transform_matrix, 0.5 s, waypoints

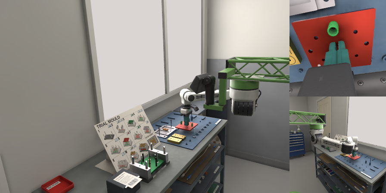R 755 -182 68, 0 -1 -100, 0 -100 1, 5. Base. Camera 59 1229 717, 58 -77 -26, -81 -59 -6
matrix: 1.000 0.003 0.000 0.755 0.003 -1.000 -0.008 -0.182 0.000 0.008 -1.000 0.068; gripper: 0.005
base: 0.000 0.000 0.000

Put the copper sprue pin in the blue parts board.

matrix: 1.000 0.003 0.001 0.755 0.003 -1.000 -0.010 -0.181 0.001 0.010 -1.000 0.037; gripper: 0.000
